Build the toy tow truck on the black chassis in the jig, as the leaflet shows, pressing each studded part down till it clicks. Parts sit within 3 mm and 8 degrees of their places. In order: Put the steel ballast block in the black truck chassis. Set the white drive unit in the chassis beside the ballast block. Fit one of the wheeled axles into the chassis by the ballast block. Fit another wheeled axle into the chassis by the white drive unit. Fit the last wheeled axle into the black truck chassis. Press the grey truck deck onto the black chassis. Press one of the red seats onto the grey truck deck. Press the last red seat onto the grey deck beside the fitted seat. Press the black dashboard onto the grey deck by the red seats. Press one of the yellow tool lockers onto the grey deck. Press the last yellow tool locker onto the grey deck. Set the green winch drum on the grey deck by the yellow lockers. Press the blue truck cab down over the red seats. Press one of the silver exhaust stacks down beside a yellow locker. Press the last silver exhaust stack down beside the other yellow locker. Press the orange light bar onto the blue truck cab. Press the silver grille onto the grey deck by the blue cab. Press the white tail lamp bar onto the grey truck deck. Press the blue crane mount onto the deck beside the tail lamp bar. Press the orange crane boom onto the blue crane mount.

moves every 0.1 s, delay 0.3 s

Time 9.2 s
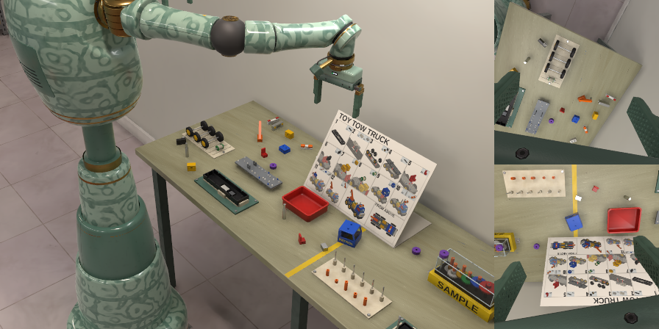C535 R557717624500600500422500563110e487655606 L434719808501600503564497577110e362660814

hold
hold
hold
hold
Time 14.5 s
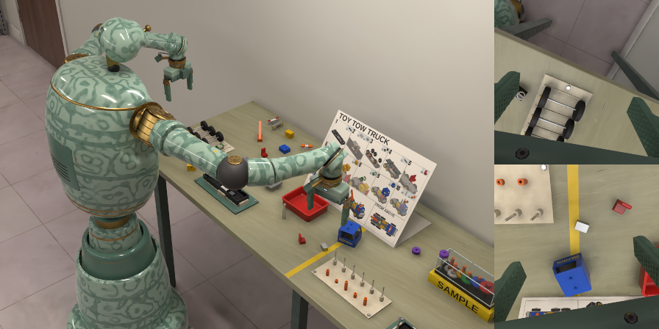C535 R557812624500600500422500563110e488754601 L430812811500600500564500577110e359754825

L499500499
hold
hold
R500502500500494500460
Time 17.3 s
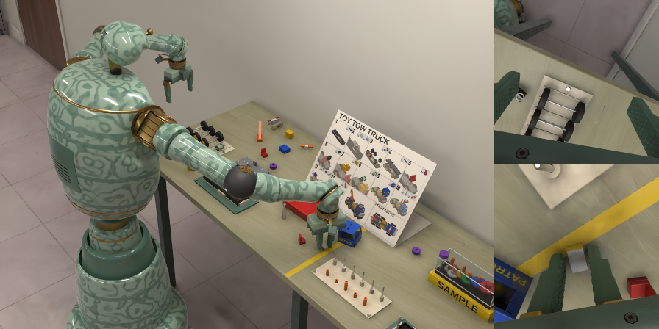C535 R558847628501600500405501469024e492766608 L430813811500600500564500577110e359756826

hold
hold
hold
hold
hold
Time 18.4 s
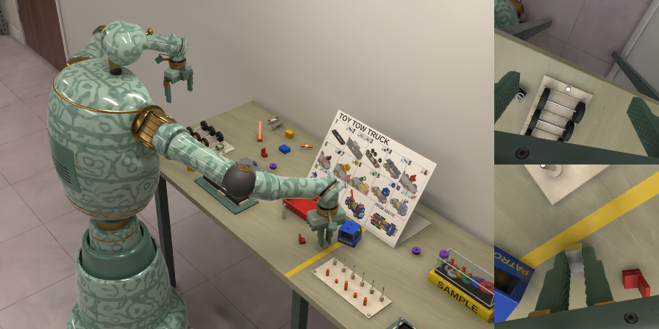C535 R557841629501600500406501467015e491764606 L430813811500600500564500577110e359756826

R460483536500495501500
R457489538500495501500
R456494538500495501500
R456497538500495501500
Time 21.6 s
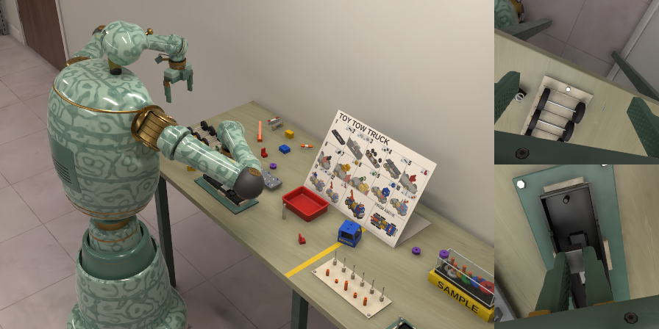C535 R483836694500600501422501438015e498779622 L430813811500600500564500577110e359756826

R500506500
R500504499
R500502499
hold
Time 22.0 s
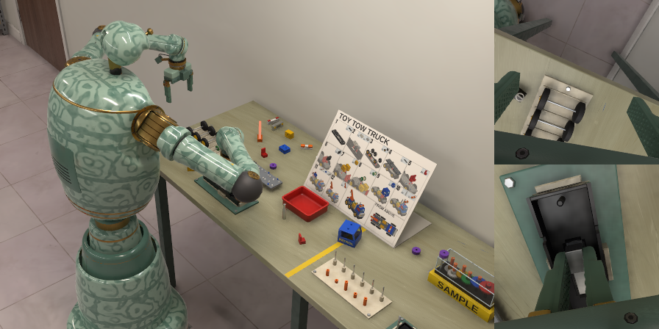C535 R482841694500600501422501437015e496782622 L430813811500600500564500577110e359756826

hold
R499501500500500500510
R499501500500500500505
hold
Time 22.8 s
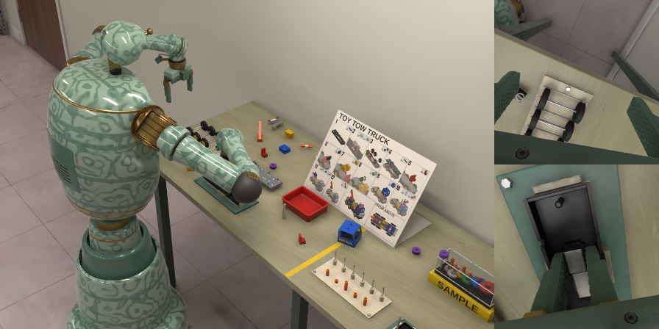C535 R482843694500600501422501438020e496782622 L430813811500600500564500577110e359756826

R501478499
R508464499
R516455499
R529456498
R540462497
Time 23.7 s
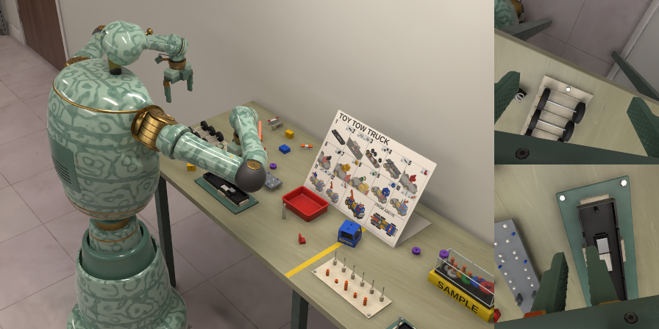C535 R496820693500600501422501437020e499770620 L430813811500600500564500577110e359756826

R511494499
R503497500
hold
hold
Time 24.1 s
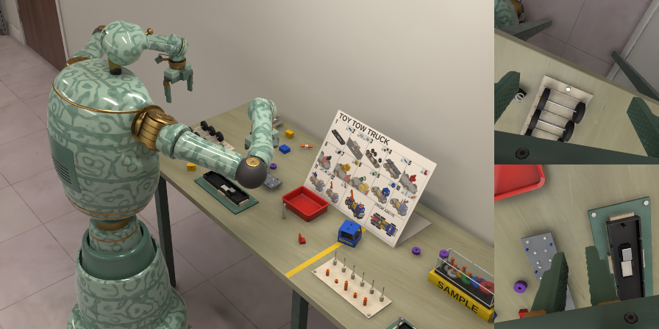C535 R509813691500600501422500437020e500767619 L430813811500600500564500577110e359756826

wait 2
B501500504
B504499517
B507497534
R500500501 B510496551
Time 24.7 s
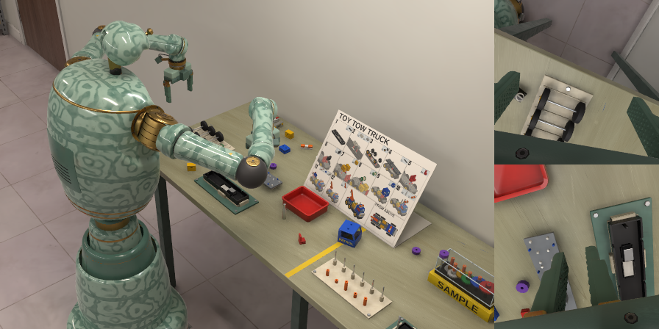C535 R509813692500600501422501437020e500766620 L430813811500600500564500577110e359756826

B513495561
B514495567
B514495565
B513496560
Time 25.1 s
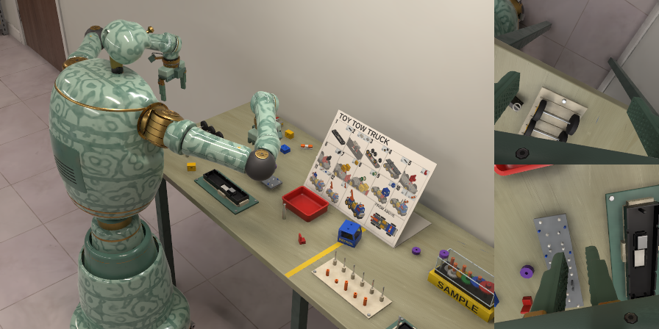C535 R511813704500600501428501431020e508766632 L422813816500600500557500582110e349756825

B510496547
B506497530
B502499512
hold
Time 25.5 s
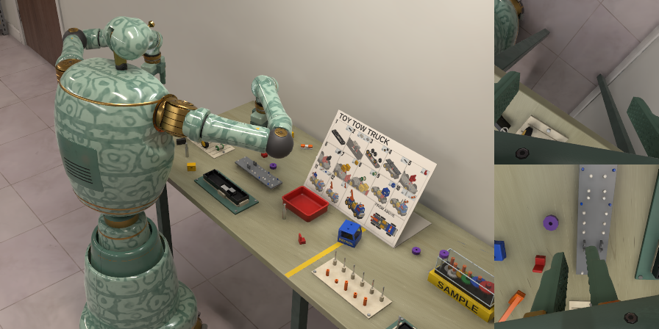C535 R511813732500600500442500418020e522767660 L403813825500600500540500591110e330756820

hold
hold
hold
hold
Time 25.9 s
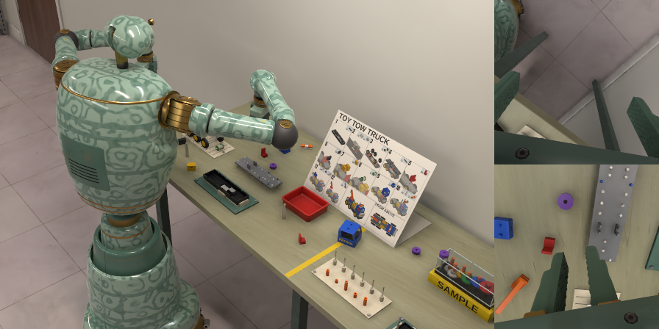C535 R510813739500600501447500415020e525766668 L397813826500600500535500594110e324756817

R501499500500501500514
R507499501500504500500
R516500503499508499500
R529504505499516498500
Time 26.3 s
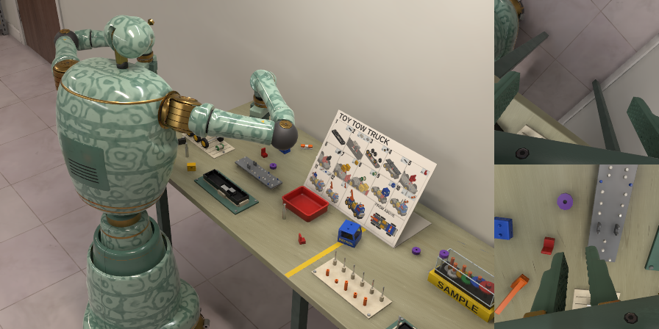C535 R510813739500600501447501415020e525767668 L397813826500600500535500593110e324756818

R539510507498523497500
R545514507497528497500
R547516508497529497500
R547517508497529497500
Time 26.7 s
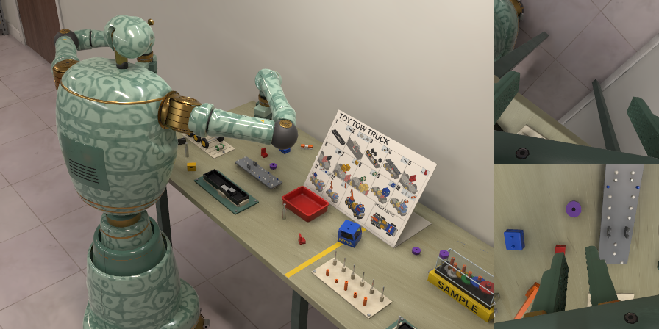C535 R517813741501600500436500423020e525767669 L397813826500600500535500593110e324756818

R546518508497529498500
R546519508497530498500
R546520508497529498500
R542519508497526498500
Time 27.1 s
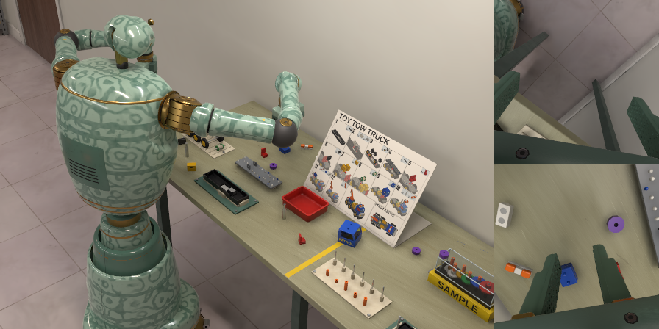C535 R536820744503600494411500454034e525769675 L397813826500600500535500593110e324756818

R536518507498521499500
R525516504499513499500
R515512502499506499500
R507506501
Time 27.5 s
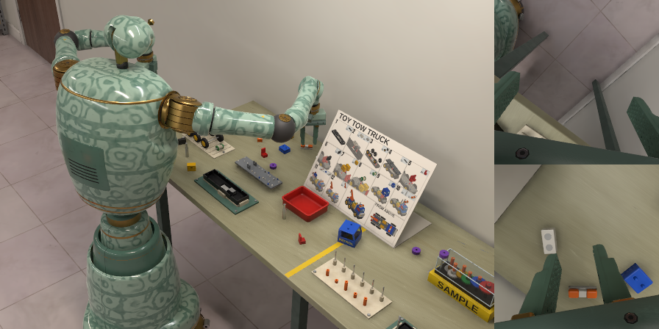C535 R555828747500599487400499494034e524772688 L397813826500600500535500593110e324756817

hold
hold
hold
R502510496
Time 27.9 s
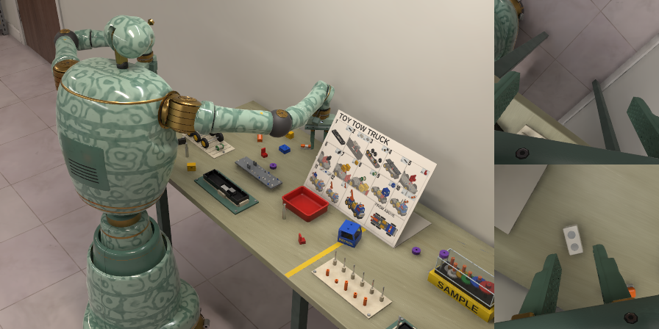C535 R563834749498599486400499506034e522774697 L397813826500600500535500593110e324756818

R503521493
R502525494
R501521497501500499492
R499515499
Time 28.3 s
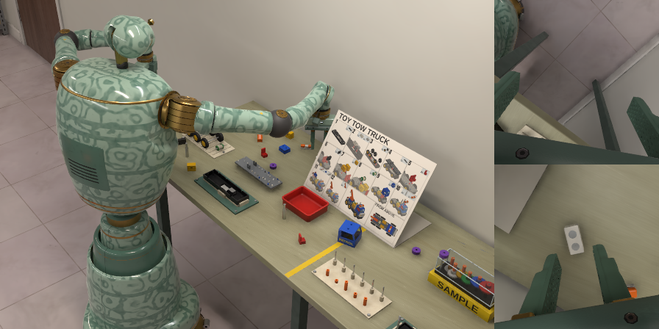C535 R563835748499599486400500506034e522774697 L397813826500600500535500593110e324756818

R500510500500500500500
R500506500
R500503500
R500501499
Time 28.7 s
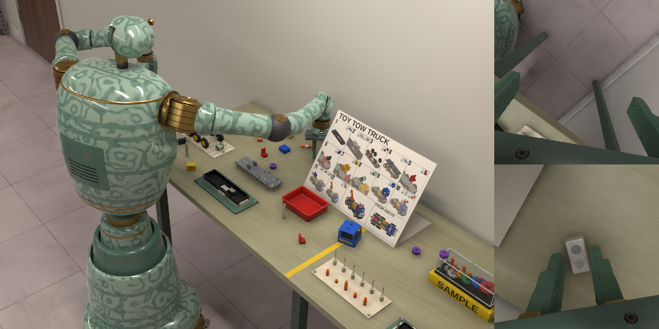C535 R564844747500599487400500506026e521778697 L397813826500600500535500593110e324756818

hold
hold
R499499500500500500474
hold
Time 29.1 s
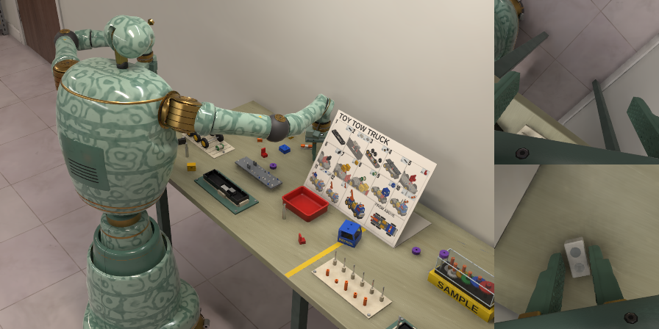C535 R564846747499599486400500506026e520779698 L397813826500600500535500593110e324756818

hold
hold
hold
hold
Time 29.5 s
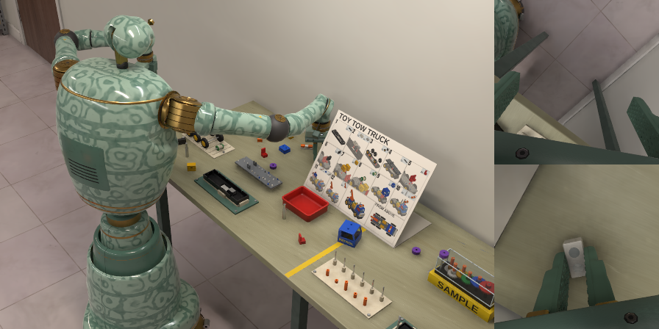C535 R564846747499599486400500506017e520779698 L397813826500600500535500593110e324756818

R499490499501500499500
R496479498502500499500
R488468494503500500500
R479461490504500501500
R473458486505500501500
R470458485505500501500
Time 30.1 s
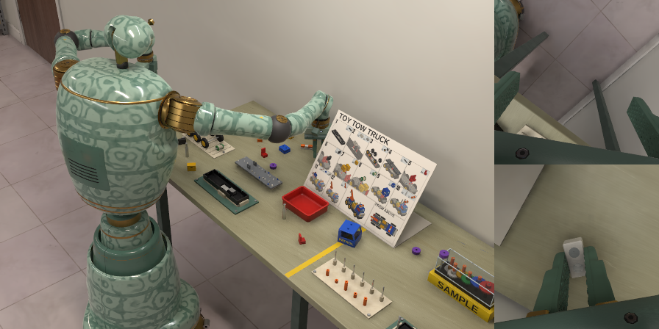C535 R562841746500599488400501506017e521778694 L397813826500600500535500593110e324756818

R470460485505500501500
R473465487504500501500
R480474490503500501500
R486482494503500501500
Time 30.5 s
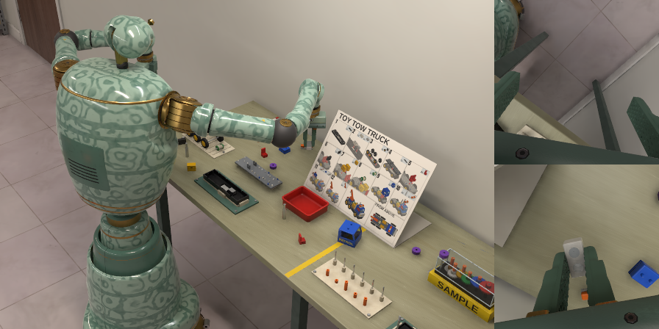C535 R551823741501600495400501506017e525771677 L397813826500600500535500593110e324756818

R493490497
hold
hold
hold
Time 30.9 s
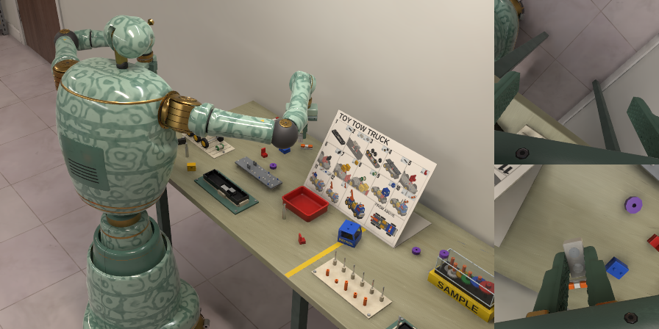C535 R544814737500600500400500506017e525765667 L397813826500600500535500593110e324756818

hold
B495505495
B488513488
B480523479
B474531472
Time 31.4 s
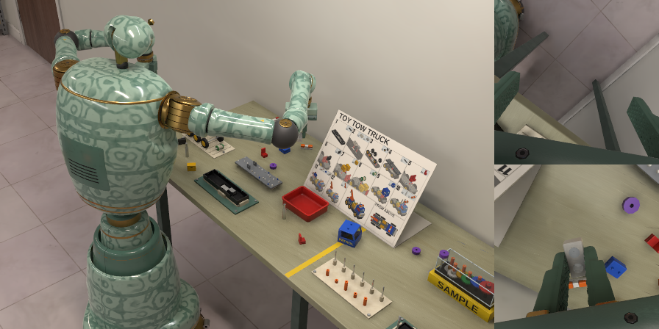C535 R544813737500600500400500506017e525765667 L397813826500600500535500593110e324756818

B469536467
B468537466
B469535468
B473531472
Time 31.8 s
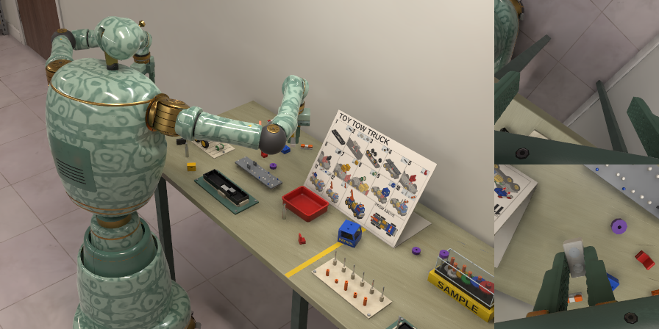C535 R535813727500600500401500512017e512765657 L393813824500600500541500591110e320756819

B479524478
B487515486
hold
hold
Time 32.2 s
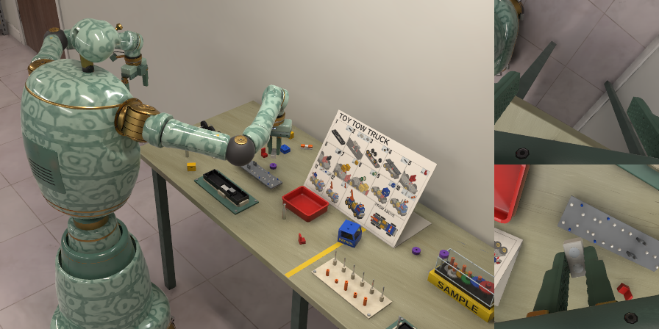C535 R518813710500600500402500521017e489765643 L386813819500600500549500587110e313756821

hold
hold
hold
R493499498499496500500
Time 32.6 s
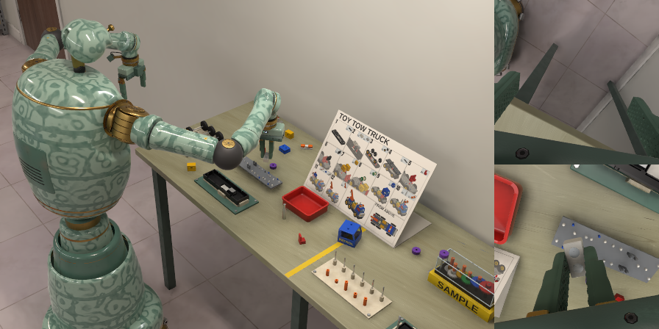C535 R513813705500600500403500523017e483765639 L384813819500600500551500586110e311756822

R485501497498490500500
R474507496497482500500
R464513494496476501500
R460519493495472501500
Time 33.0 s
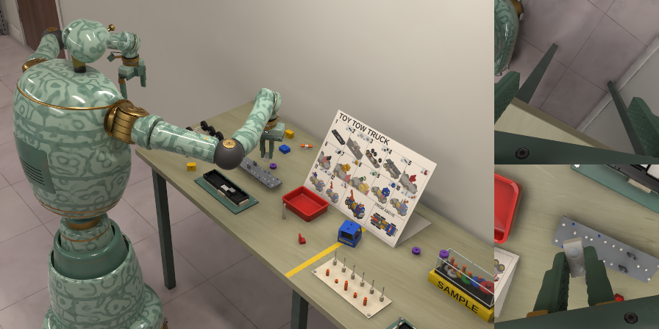C535 R513813705500600500402500521017e483764639 L384813819500600500551500586110e311756822

R459522493495470500500
R458523493495469499500
R459523493496470499500
R464523494496474499500
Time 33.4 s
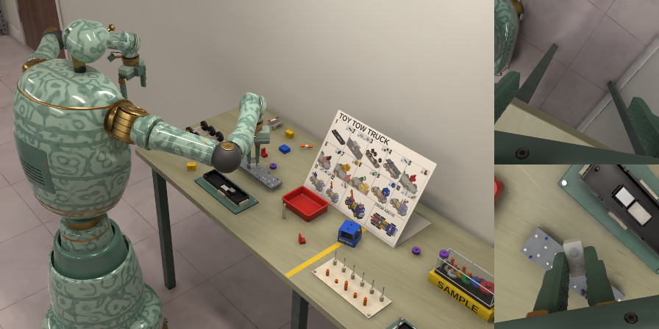C535 R499818703501600495401500489017e481765635 L384813819500600500551500586110e311756822

R469522495497478499500
R479517497498486499500
R487513498
R494507499500498500500
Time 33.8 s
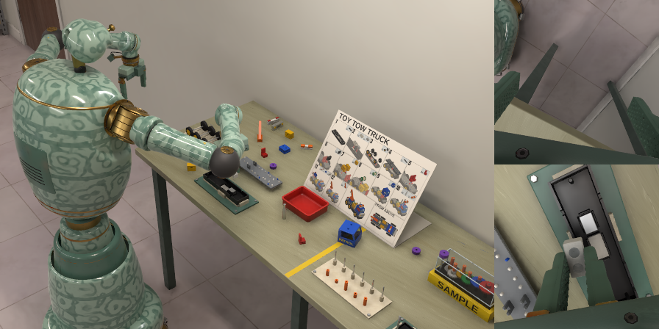C535 R482828701506599490414500449017e480768634 L384813819500600500551500586110e311756822

hold
hold
R501500503
R501503507501500500500
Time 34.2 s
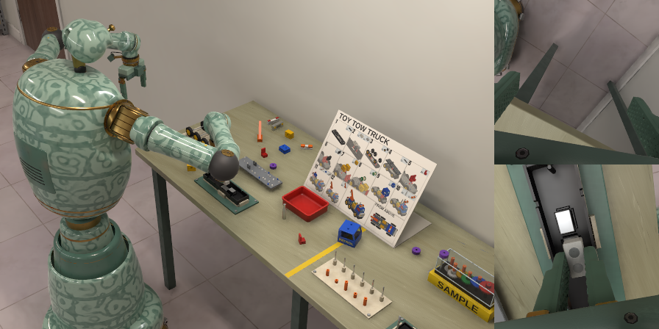C535 R476834700509599489422500438017e479771634 L384813819500600500551500586110e311756822

R500510505
R500517501
R500515500
R500509500
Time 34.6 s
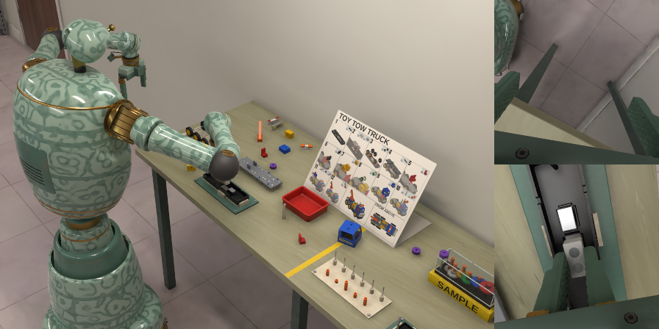C535 R476835701509599490422500437017e480772635 L384813819500600500551500586110e311756822

R500506500
R500505499
hold
hold
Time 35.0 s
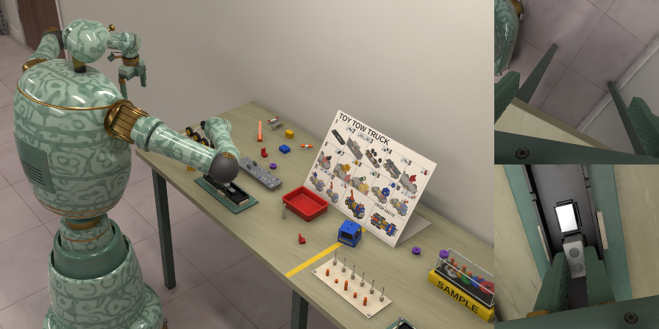C535 R476841702509599490422500437017e479774636 L384813819500600500551500586110e311756822

R500500500500500501510
R500500500500500501505
R500500500500500500500
hold
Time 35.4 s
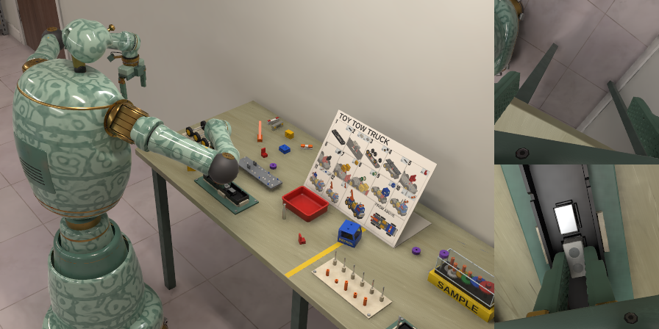C535 R476842702509599490422501437017e479775636 L384813819500600500551500586110e311756822

hold
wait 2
R499490500
R499479503
R497471514501500501500
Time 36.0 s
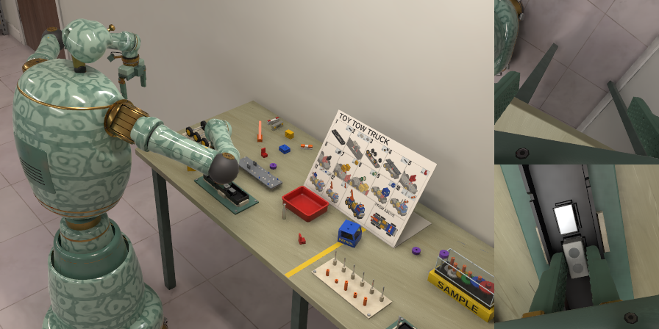C535 R476842702508599490422500437022e479775636 L384813819500600500551500586110e311756822

R494469527502500501500
R491475540502500501500
R489483548502500502540
R489490553501500502540
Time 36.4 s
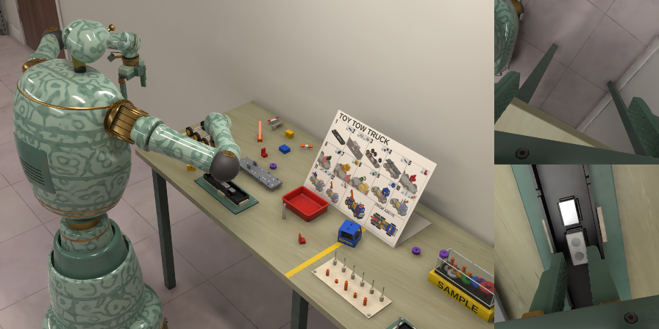C535 R476835704508599491422500437022e480773637 L384813819500600500551500586110e311756822

R489493554502500501540
R488496554502500501540
R488497553502500501534
R488498553503500502500
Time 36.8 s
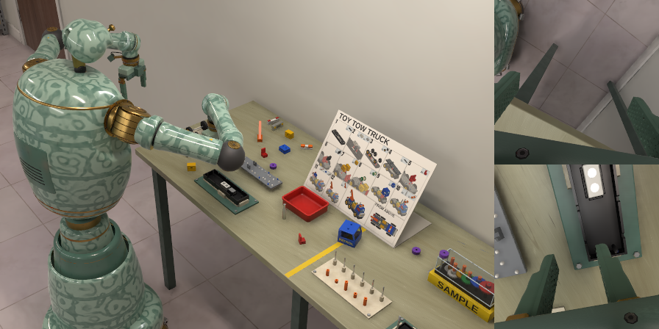C535 R472827723505600493422500437055e484776656 L384813819500600500551500586110e311756822

R489499553
R489501554503500501500
R489503553503500501500
R489506549503500501500
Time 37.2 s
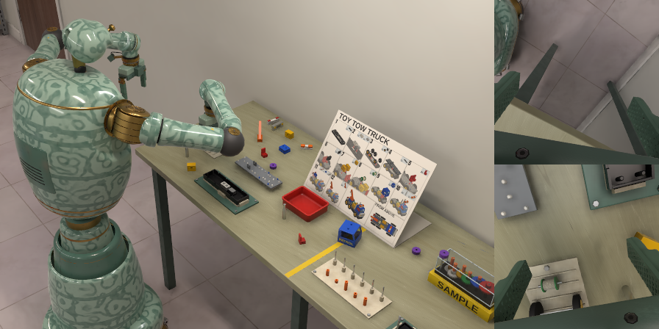C535 R467825746503600495422500437098e483778678 L384813819500600500551500586110e311756822

R491508544503500501500e477510537
R494511531
R496513517502501501500
R499509507
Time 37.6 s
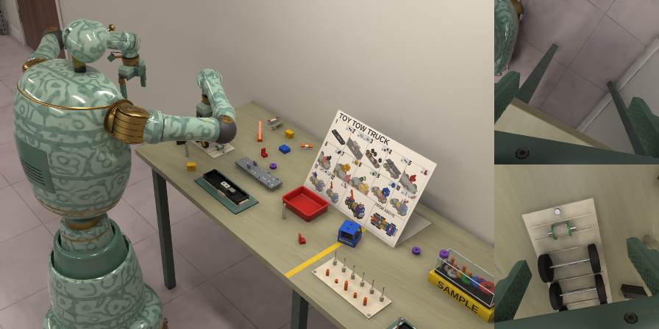C535 R463827768501600498422500437098e476779698 L384813819500600500551500586110e311756822

hold
hold
hold
R500508496
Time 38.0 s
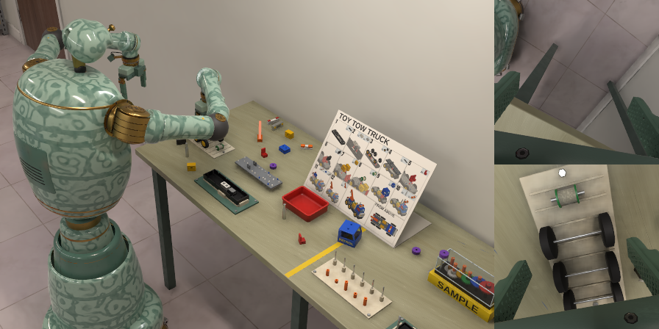C535 R461831777500600499422500438098e470783705 L384813819500600500551500586110e311756822

R500515494
R501518495
R500516499
R500515500
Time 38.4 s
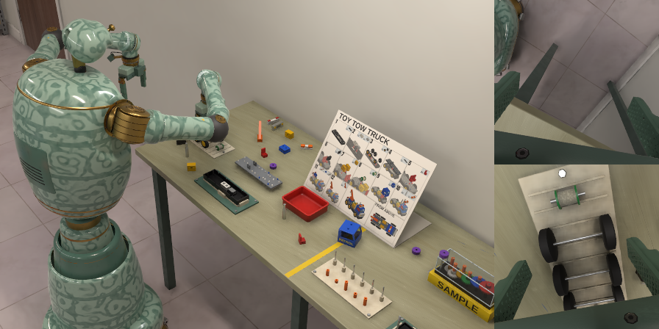C535 R461833776500600500422500438098e470784705 L384813819500600500551500586110e311756822

R499514500500499500492
R500512499
R500510499
R500506499
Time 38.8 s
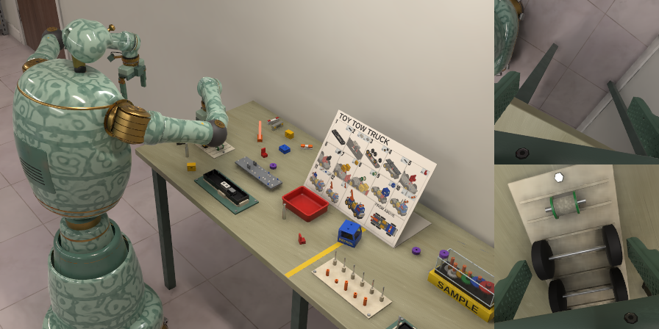C535 R461840776500600500422500438097e469788703 L384813819500600500551500586110e311756822

R500503500
R500501500
hold
hold
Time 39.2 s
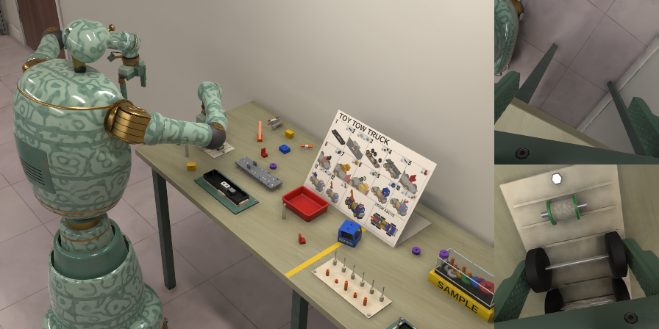C535 R461844776500600500422500437090e468790703 L384813819500600500551500586110e311756822

R499499500500500500490
hold
hold
hold
